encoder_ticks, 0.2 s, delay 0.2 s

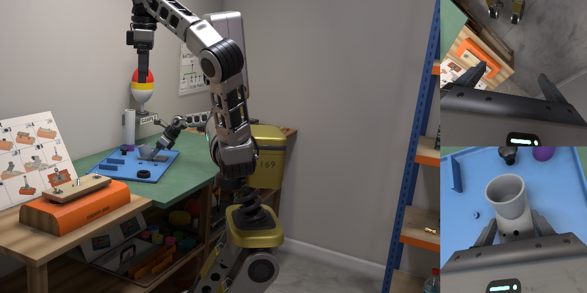R joints 105 112 -119 78 -75 41 -29, 300 -698 24, 57 -14 -81, -23 -97 0, 71. L joints 168 22 -124 74 155 -115 44, 308 147 514, 0 0 -100, 0 100 0, 110. Torso joints 406. Base. Camera 241 1430 696, -11 -95 -28, -99 10 7
3241,3324,690,2935,1191,2512,1717,71,3956,2297,633,2886,3813,736,2552,110,406,0,0,2048

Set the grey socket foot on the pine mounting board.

3232,3328,709,2942,1185,2520,1727,61,3956,2298,633,2887,3813,737,2552,110,406,0,0,2048
